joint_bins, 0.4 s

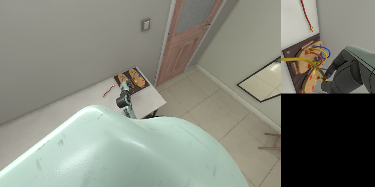R joints -70 -7 124 -28 -63 -31, 362 408 966, 76 -3 -65, 10 99 7, 1, tips 20 41 148, 23 68 150, 8 54 76, -14 52 67. Torso joints 690. Base. Head 43 60. Camera 79 44 1653, 37 34 -87, 68 -74 0

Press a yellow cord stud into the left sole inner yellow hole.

125 153 93 111 123 194 0 128 128 128 128 128 128 128 128 128 128 128 128 128 128 128 128 128 128
